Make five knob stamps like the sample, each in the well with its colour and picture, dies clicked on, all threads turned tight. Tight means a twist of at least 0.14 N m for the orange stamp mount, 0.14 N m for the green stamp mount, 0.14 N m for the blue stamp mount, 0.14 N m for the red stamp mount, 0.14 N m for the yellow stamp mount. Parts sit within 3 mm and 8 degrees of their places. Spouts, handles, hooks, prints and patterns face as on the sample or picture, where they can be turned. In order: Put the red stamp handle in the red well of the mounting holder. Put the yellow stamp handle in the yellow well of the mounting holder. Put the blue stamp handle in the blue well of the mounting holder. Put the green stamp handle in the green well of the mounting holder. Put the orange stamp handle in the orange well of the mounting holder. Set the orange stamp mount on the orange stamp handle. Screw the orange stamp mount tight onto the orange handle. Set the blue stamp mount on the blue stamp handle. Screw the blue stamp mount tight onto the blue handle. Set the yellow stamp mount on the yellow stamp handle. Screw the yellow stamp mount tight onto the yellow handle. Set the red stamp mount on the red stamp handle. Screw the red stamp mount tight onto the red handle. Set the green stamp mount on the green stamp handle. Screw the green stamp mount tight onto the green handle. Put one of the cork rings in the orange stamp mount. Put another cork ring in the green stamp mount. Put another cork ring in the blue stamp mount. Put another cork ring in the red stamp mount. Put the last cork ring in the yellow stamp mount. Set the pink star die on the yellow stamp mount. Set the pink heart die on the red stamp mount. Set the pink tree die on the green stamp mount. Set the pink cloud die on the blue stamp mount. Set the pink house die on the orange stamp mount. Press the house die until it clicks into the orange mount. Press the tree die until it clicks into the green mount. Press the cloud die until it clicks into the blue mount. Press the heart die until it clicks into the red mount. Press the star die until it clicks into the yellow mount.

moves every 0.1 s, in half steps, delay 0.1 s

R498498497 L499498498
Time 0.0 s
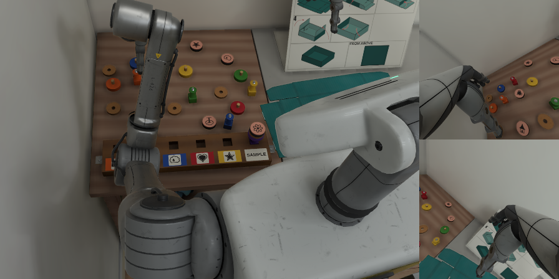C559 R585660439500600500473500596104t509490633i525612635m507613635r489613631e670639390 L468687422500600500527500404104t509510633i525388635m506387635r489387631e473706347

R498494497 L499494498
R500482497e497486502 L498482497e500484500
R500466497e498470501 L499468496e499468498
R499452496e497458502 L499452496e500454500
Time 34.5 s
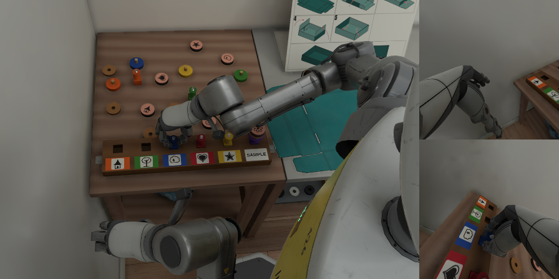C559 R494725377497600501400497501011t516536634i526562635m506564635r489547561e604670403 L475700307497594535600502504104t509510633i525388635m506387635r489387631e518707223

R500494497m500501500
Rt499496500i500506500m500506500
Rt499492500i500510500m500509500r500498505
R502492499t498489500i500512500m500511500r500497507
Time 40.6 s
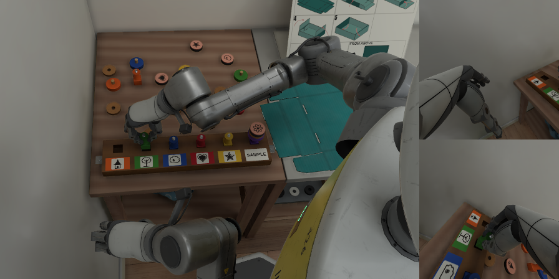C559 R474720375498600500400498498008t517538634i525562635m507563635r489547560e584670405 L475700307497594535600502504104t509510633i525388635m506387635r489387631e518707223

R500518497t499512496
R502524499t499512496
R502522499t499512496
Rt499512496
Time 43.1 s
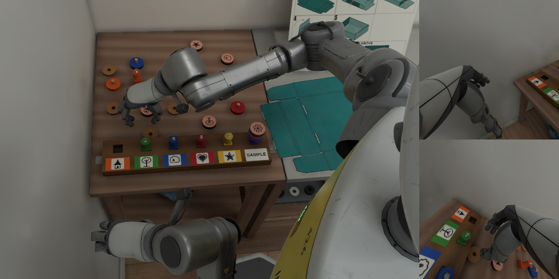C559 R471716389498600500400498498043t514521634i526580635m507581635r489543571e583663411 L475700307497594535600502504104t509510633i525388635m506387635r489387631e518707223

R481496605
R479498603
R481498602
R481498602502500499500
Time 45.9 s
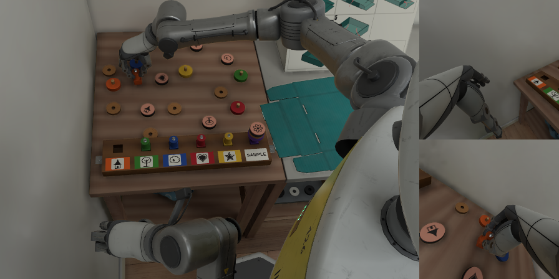C559 R462727438500600500400500497007t517539633i526563635m506562634r489543567e568651417 L475700307497594535600502504104t509510633i525388635m506387635r489387631e519707223

R500468474t501517494r500500497
R498468448t501517494r500501497
R492470419t501517494r500501497
R492472399t501517494i498489496r500501497
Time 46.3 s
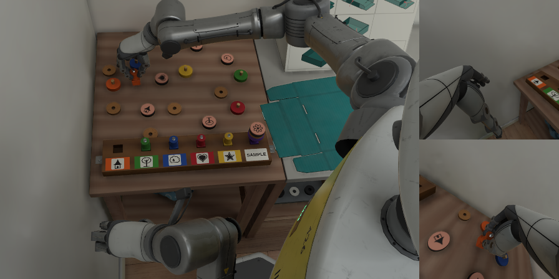C559 R461721429500600500400500498007t517539633i526563635m506562635r489544563e571650417 L475700307497594535600502504104t509510633i525388635m506387635r489387631e519707223

R492476389500498500500t501517494
R490478388t500517494r500501498
R490478388t500517494
R490478388t500517494r500502499e482522486
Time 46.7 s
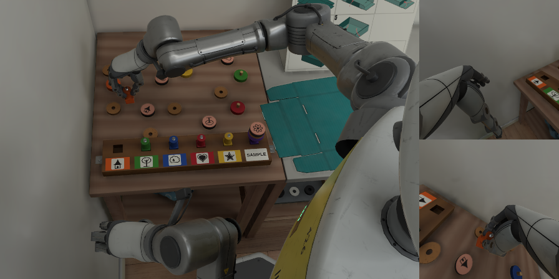C559 R459716406500600501400500497007t517539633i526563635m506562635r489545561e571656415 L475700307497594535600502504104t509510633i525388635m506387635r489387631e518707223

R489478389t500517494e476524483
R489480389500498500500t500517494
R491484395t500517494
R492488407t500517494
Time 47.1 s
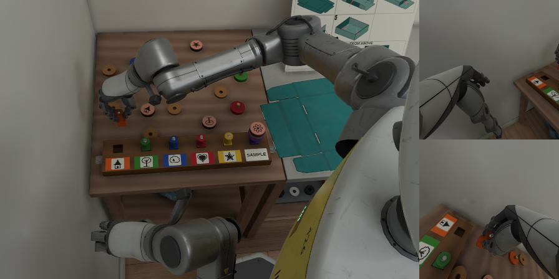C559 R457713386500600501400500496007t517539633i526563635m506562635r489547560e568660412 L475700307497594535600502504104t509510633i525388635m506387635r489387631e518707223

R495496425499498498500t500517494
R496502447t500517494
R499502473t500517494
R500500490t500517494
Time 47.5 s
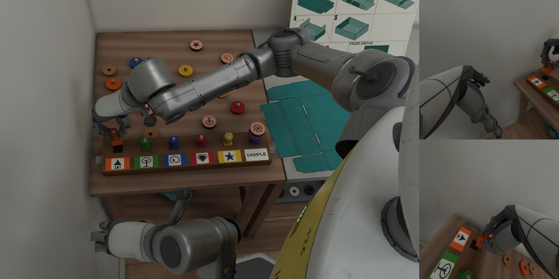C559 R456713373500600500400500496007t517539633i526563635m506562635r489547560e563665407 L475700307497594535600502504104t509510633i525388635m506387635r489387631e518707223

Rt500517494
Rt500517494
R502502499500500503500t500517494
R502518499499510506500t500517494
R503536500501518507500t500517494
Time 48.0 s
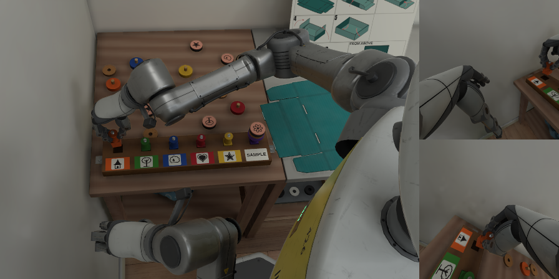C559 R456713373500600500400500496007t517539633i526563635m506562635r489547560e563666407 L475700307497594535600502504104t509510633i525388635m506387635r489387631e518707223

R503538498502514506500t500517494
R502526499t500517494
R500518497t499517494i497489496
R502518499500500500500t499517494
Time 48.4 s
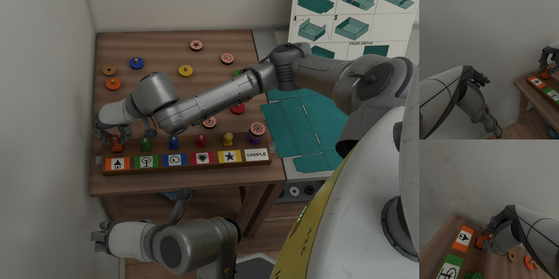C559 R456720373496600501400496504007t517539633i526563635m506562635r489547560e566673402 L475700307497594535600502504104t509510633i525388635m506387635r489387631e518707223

R502522499t499517494
R502524499t499517494
R500516497t499517494
Rt499517494
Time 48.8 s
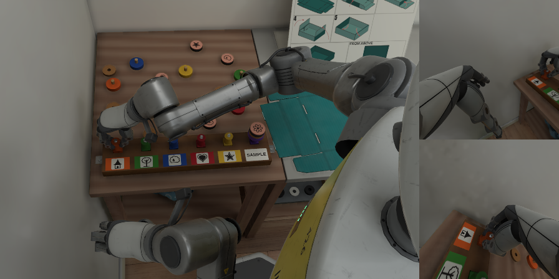C559 R456724373496600501400496504007t517539633i526563635m506562635r489547560e566674400 L475700307497594535600502504104t509510633i525388635m506387635r489387631e518707223

Rt499517494
Rt499517494
Rt499513495i498492497m500494497
Rt500504499i499497499m500498499
R502496499t500499500i500501500m500501500
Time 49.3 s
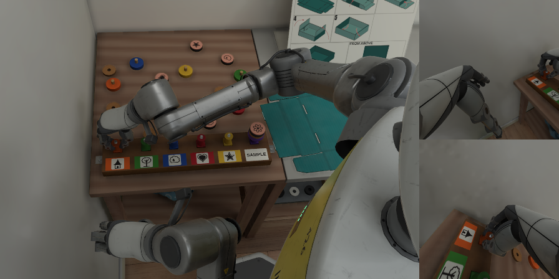C559 R456725373496600501400496504008t517538633i525563635m506562635r489547560e566675400 L475700307497594535600502504104t509510633i525388635m506387635r489387631e518707223

hold
R500494497i500501500m500501500
Rt500499500i500501500m500501500
R500494497t500498500i500503500m500503500
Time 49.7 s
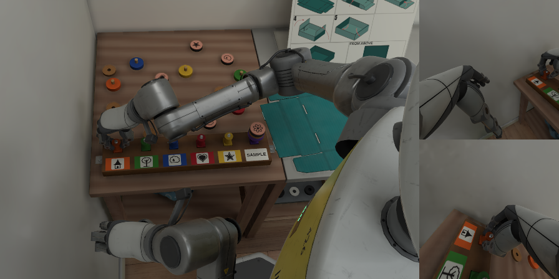C559 R456725373496600501400496504012t516537634i526565635m506564635r489547560e566675400 L475700307497594535600502504104t509510633i525388635m506387635r489387631e518707223

Rt499493500i500507500m500509500r500499503
R502494499t498489500i500510500m500511500r500499505
R502488499t498488500i500511500m500512500r500499506
R500480497t498488500i500511500m500511500r500499506
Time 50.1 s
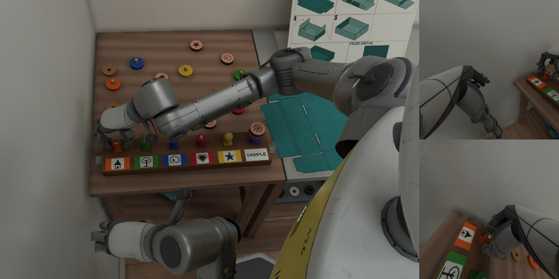C559 R456724373496600501400496504029t515528634i526573635m506574635r489546564e566675400 L475700307497594535600502504104t509510633i525388635m506387635r489387631e518707223

R500470497t498489500i500511500m500511500r500499505
R500460497t498488500i500511500m500511500r500498504
R502446499500504500500t498488500i500511500m500511500
R502434499500508500500t499492500e486476518
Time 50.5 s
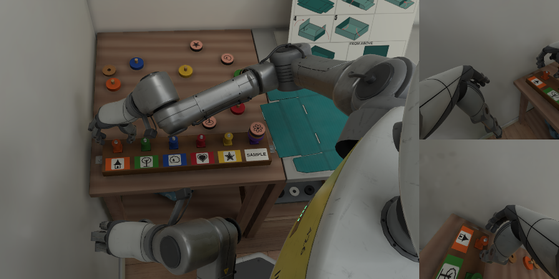C559 R455717373496600501400496504057t513514634i526587635m507588635r489544570e566673402 L475700307497594535600502504104t509510633i525388635m506387635r489387631e518707223

R500414497499510498500r500500501e479468522
R500398497499510498500e470460524
R500390500500510497500
R499392506500512497500
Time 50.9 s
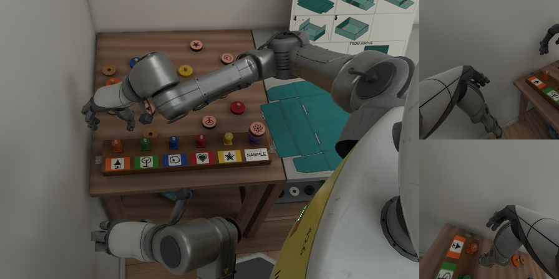C559 R456700373496600500401496512069t512508634i526593635m507593635r489543571e563667406 L475700307497594535600502504104t509510633i525388635m506387635r489387631e518707223

R492406529500512500500
R489432554500510500500
R485482575500510497500
R485530584500510497500
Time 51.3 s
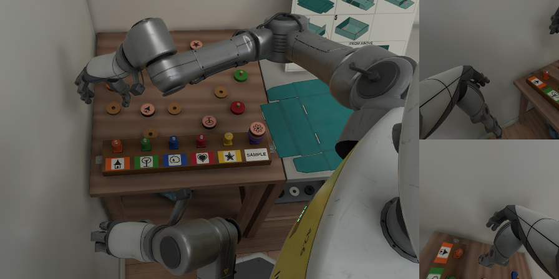C559 R454683381497600500402497519069t512508634i526593635m507593635r489543571e558658411 L475700307497594535600502504104t509510633i525388635m506387635r489387631e518707223

R483558585500510500500
R483566582500510500500
R485570578500510500500
R485570578501512502500
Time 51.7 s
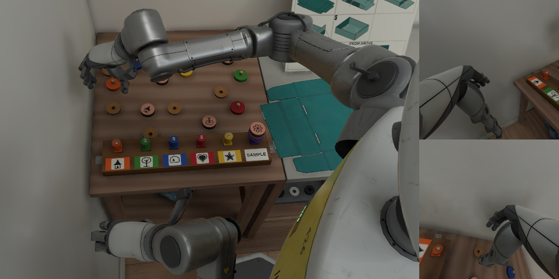C559 R450697401499600499404499527069t512508634i526593635m507593635r489543571e561659411 L475700307497594535600502504104t509510633i525388635m506387635r489387631e518707223

R485572578503512500500
R484572579503510500500
R484570579502510499500
R485570575500512500500
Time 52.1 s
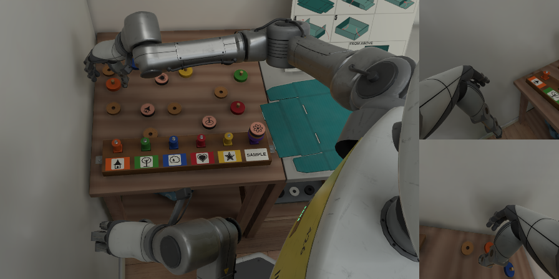C559 R446711418500600499406500535069t512508634i526593635m507593635r489543571e559662409 L475700307497594535600502504104t509510633i525388635m506387635r489387631e518707223

R487568571501512502500e473510485
R489562560503510500500
R490550546503510500500
R494540528503510500500
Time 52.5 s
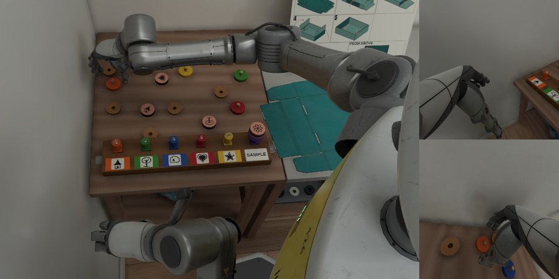C559 R444723430500600499409500541069t512508634i526593635m507593635r489543571e555663407 L475700307497594535600502504104t509510633i525388635m506387635r489387631e518707223

R499522511
hold
hold
R502500496
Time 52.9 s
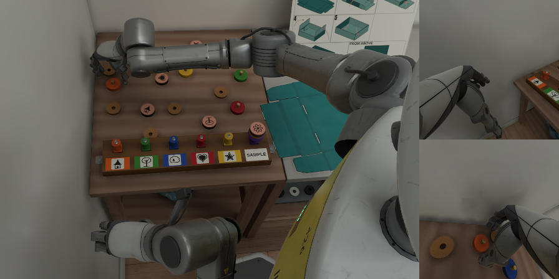C559 R444727433500600500410500544069t512508634i526593635m507593635r489543571e553664405 L475700307497594535600502504104t509510633i525388635m506387635r489387631e518707223

R500502497t500503500i500498500m500498500
R500518497t501506500i500494500m500495500
R500532497501502502500t501509500i500491500m500492500
R502538496t502511500i500490500m500490500
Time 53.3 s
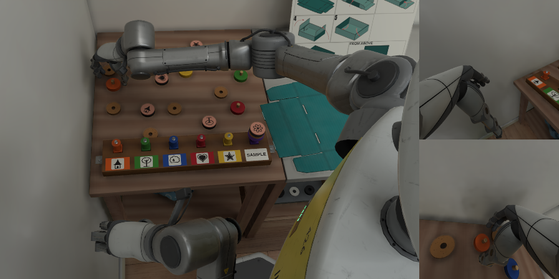C559 R444730433500600500410500544061t512512634i526589635m507590635r489543571e552665404 L475700307497594535600502504104t509510633i525388635m506387635r489387631e518707223

R500530497t502511500i500489500m500489500
R500516497t501509500i500495500m500494500
Rt500502500i500495500m500496500
Rt500499500i500499500m500499500
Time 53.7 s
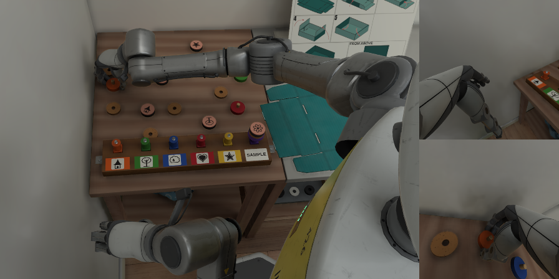C559 R444735433500600501411499545042t514521634i526579635m506580635r489543571e551668401 L475699306497594535600502504104t509510633i525388635m506387635r489387631e518707223

Rt500504499i499496499m500497499r500500498
R502492499t500511498i499494499m500495498r500500497
R502480496500496500500t501513498i499494499m500494499r500500497
R503468485501484502500t501514498i499493499m500494499r500500497
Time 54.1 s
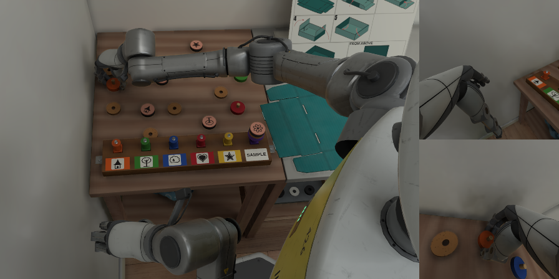C559 R444734433500600500411499545040t514522634i526577635m506578634r489544569e551668402 L475700307497594535600502504104t509510633i525388635m506387635r489387631e518707223

R507464467501470502500t501514498m500493499r500500497
R512464444500464500500t501514498i499492499r500500497
R515462432499462498500t500514497r500500497
R517464425499460498500t500514497r500501497
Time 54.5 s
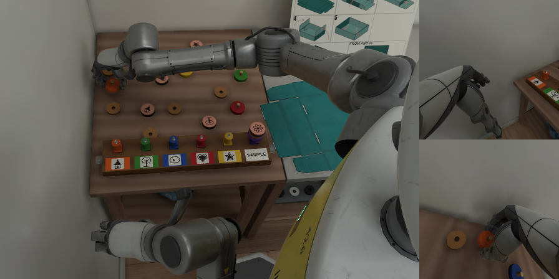C559 R445728425499600501403499526039t514522634i525577635m506578635r489544566e556664406 L475700307497594535600502504104t509510633i525388635m506387635r489387631e519707223

R516466424500460500500t500514497r500501497
R515466422499462498500t500514497r500501497
R516468421499462498500t500514497r500501498e507468522
R516468421497460500500t500514497
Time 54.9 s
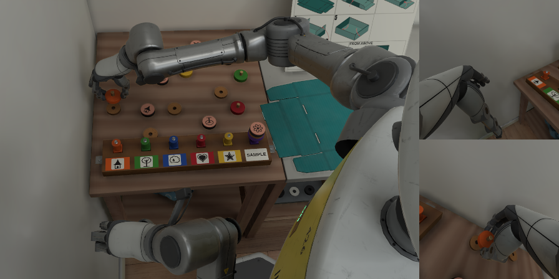C559 R448720408499600501400499495039t514522634i525576636m506577635r489545561e561658411 L475700307497594535600502504104t509510633i525388635m506387635r489387631e518707223

R516468421497460500500t500514497r500502499
R515468422499462498500t500514497
R515468422499462498500t500514497
R515468422499460498500t500514497
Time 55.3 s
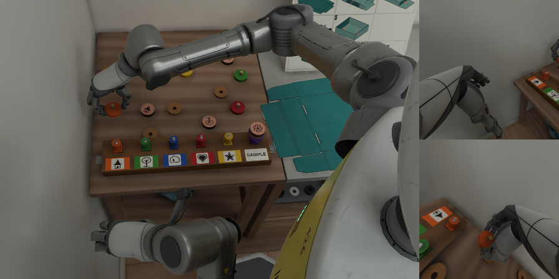C559 R451715394499600501404499471039t514522634i525576636m506577635r489547560e562654414 L475700307497594535600502504104t509510633i525388635m506387635r489387631e518707223

R516470421499460498500t500514497
R515472425499460498500t500514497
R515478432499462498500t500514497
R511486446499462498500t500514497
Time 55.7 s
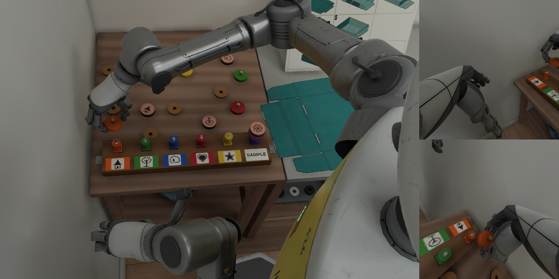C559 R454710379499600501416500446039t514522634i525576636m506577635r489547560e559650416 L475700307497594535600502504104t509510633i525388635m506387635r489387631e518707223

R507496461499464498500t500514497
R504498479499476498500t500514497
Rt500514497
Rt500514497
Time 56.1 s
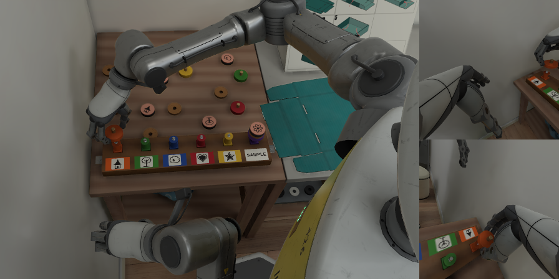C559 R455709373500600500429500430039t514522634i525576636m506577635r489547560e555647416 L475700307497594535600502504104t509510633i525388635m506387635r489387631e518707223

R500498497t500514497
Rt500514497
Rt499514497
Rt499514497
R500500497t499514497
Rt499514497
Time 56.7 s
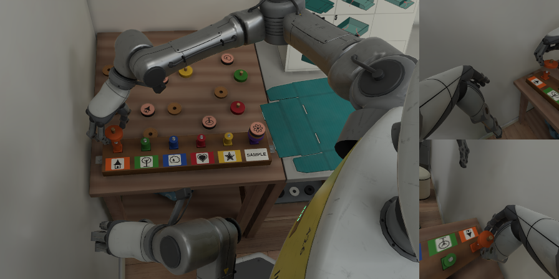C559 R455709373500600500429500430039t514522634i525576636m506577635r489547560e555647416 L475700307497594535600502504104t509510633i525388635m506387635r489387631e518707223

Rt499514497i500493498
Rt499514497
Rt499514497
R500508497t499514498
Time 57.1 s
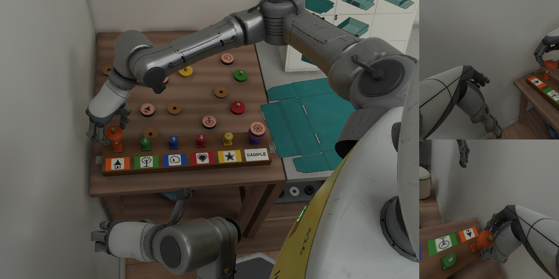C559 R455709373500600500429500430038t514522634i526576635m507577635r489547560e555647416 L475700307497594535600502504104t509510633i525388635m506387635r489387631e518707223

R500528497t499514498
R499538496t499514497
R500532497t499514497i499494499
R502522496t499514497
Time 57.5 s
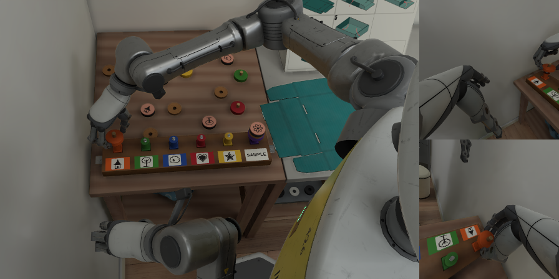C559 R455716373500600500429500430038t514522634i526576635m507577635r489547560e554650414 L475700307497594535600502504104t509510633i525388635m506387635r489387631e518707223

R503516498t499514497
R500510497t499514497
R500504497t499514497
Rt499514498
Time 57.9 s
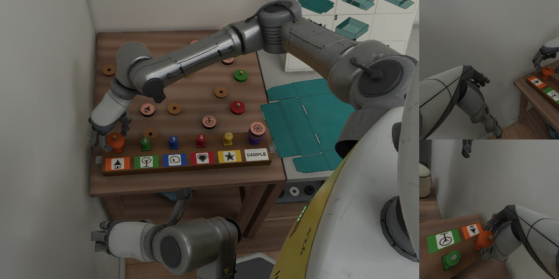C559 R455718372500600500429500430039t514522634i526576635m507577635r489547560e554651413 L475700307497594535600502504104t509510633i525388635m506387635r489387631e518707223

Rt499514498
Rt499514498
R502502499500522500500t500520496i498491498m500491497
R502504499501562502500t500521495i498490498m500490497
R503504498501592502500t500521495
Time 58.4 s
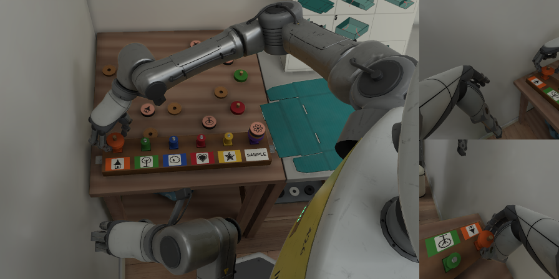C559 R455718373500600500421501438038t514522634i526576635m507577635r489547560e555652413 L475700307497594535600502504104t509510633i525388635m506387635r489387631e518707223

R503504498501604502500t500521495e544608440
R500506497501606502500t500521495
R500504497501608502500t500521495
R500504497501608502500t500521495
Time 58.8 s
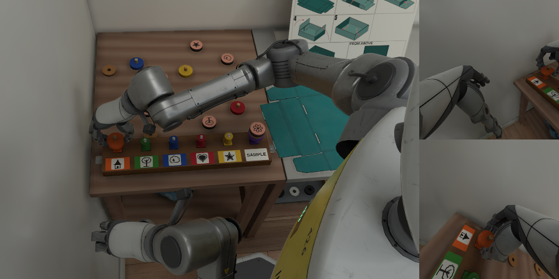C559 R455718372501600500401501515038t514523634i526576635m507577635r489547560e563676398 L475700307497594535600502504104t509510633i525388635m506387635r489387631e518707223

R500504497501608502500t500521495
R500504497503608500500t500521495e444562397
R500504497503608500500t500520495
R500504497503590500500t500520495
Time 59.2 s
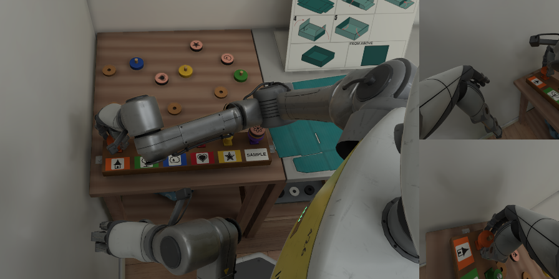C559 R455719373500600499431500573038t514523634i526576635m507577635r489547560e557687383 L475700307497594535600502504104t509510633i525388635m506387635r489387631e518707223

R502504496502562499500t500520495
R502504496503534498500t500520495
Rt500520496
R502502499502504499500t500520496
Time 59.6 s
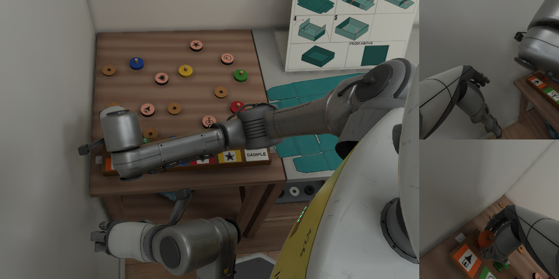C559 R455719372500600500464500593038t514523634i526576635m507577635r489547560e547691369 L475700307497594535600502504104t509510633i525388635m506387635r489387631e518707223

Rt500520496
Rt500520495
R503504498500498500500t500510498i499495499m500495499
R503504498500496500500t500500499i500500501m500499500
R502502499500470500500t500499500i500501500m500501500e522492534
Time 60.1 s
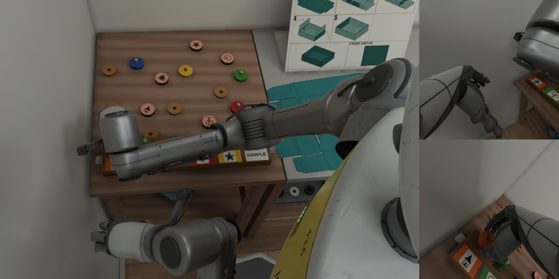C559 R455719372500600501464499593038t514523634i526576635m507578635r489547560e547691369 L475700306497594535600502504104t509510633i525388635m506387635r489387631e518707223

R502502499500428500500
R504500502500398500500t500500501i500501499m500501499e571464602
R506498501497386500500t500499500i500501500m500501500
R504496499497382500500t499497500i500504500m500504500
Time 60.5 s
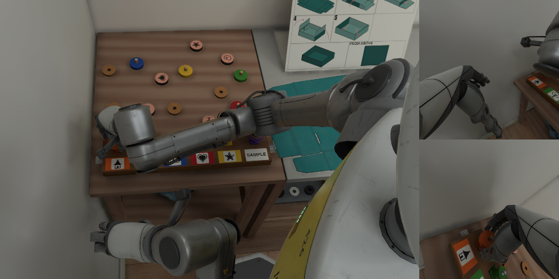C559 R455719372501600502422500562042t514520634i526578635m507580635r489547560e558685387 L475700307497594535600502504104t509510633i525388635m506387635r489387631e518707223

R504496499498382501500e541410610
R503496500498384501500t500499500
R503496500496384501500i500502500r500498505
R503496500494386499500
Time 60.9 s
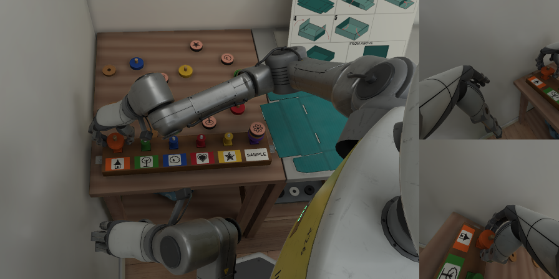C559 R455720372501600502401501484048t513518634i526582635m507583635r489547560e562665407 L475700307497594535600502504104t509510633i525388635m506387635r489387631e518707223

R501494504497390500500r500499506e438386551
R499492506497394500500r500499506
R498494501497392500500r500499505
R499490496496402501500r500499504
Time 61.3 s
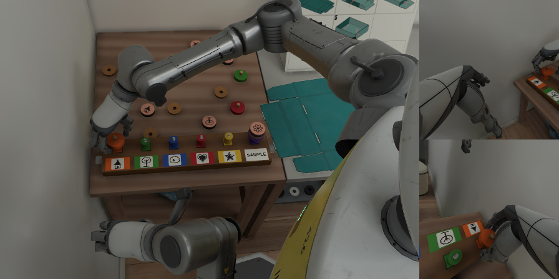C559 R456720373500600502433502425048t513518634i526583635m507583635r489545567e553649414 L475700307497594535600502504104t509510633i525388635m506387635r489387631e518707223

R499490493496440501500
R501494494499478498500
hold
R502496499
